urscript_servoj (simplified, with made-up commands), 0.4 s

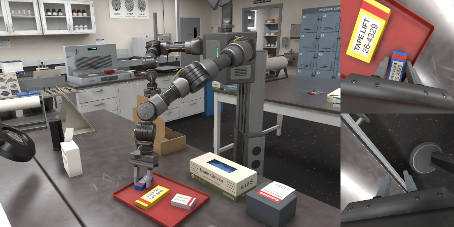R joints 92 35 -112 112 -70 -7 74, 461 -243 132, 0 0 -100, -100 -4 0, 34. L joints 78 34 -124 43 -47 8 -18, 634 530 20, 15 19 -97, 78 -62 0, 45. Torso joints 938. Base. Camera 709 1490 582, -20 -94 -28, -98 21 -4
right: servoj([1.5993, 0.6046, -1.9601, 1.9629, -1.2169, -0.1166, 1.2897])
right: rq_move(176)
left: servoj([1.3537, 0.5944, -2.1702, 0.7418, -0.8264, 0.1349, -0.3174])
left: rq_move(150)
set_torso([0.938])
set_base([0.000, 0.000, 0.0000])

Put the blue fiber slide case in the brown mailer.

left: servoj([1.3522, 0.5926, -2.1707, 0.7369, -0.8256, 0.1380, -0.3188])
left: rq_move(197)
